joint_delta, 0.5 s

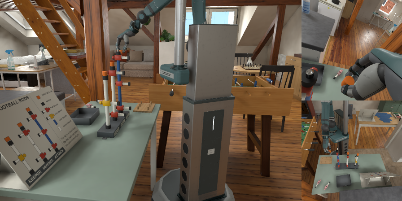R joints -58 -5 131 14 25, 275 395 410, -16 22 -96, 79 62 1, 15, tips 15 31 124, 21 62 125, 5 60 125. Torso joints 696. Base. Camera -1103 729 504, 90 -34 -28, -36 -93 0

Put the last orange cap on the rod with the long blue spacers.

R413459424618505485t502519494i499486495m500494497 B500500500
